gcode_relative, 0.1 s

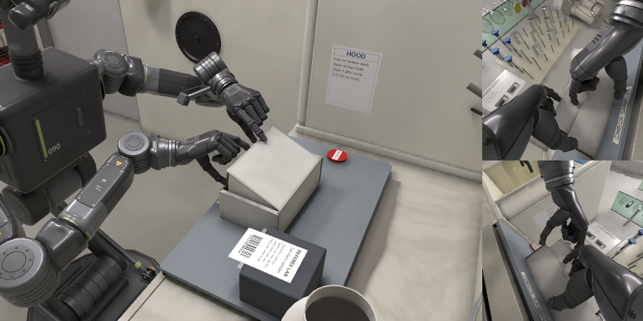R 533 94 999, 72 27 -64, 42 56 71, 53, tips 15 0 125, 15 92 126, 6 43 74, -10 40 66, -21 39 60. L 551 161 1040, 66 -11 -74, -54 62 -57, 56, tips 14 1 124, 14 -96 125, 6 -44 74, -10 -40 66, -21 -39 60. Base. Camera 879 -537 1542, -38 71 -59, 89 46 -1

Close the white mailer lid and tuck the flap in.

T1 G91 G1 X-9.7 Y-7.5 Z2.4 A0.0 B0.0 C0.0 S53.9
T2 G91 G1 X-1.8 Y0.0 Z-3.5 A-0.4 B0.8 C0.2 S53.4
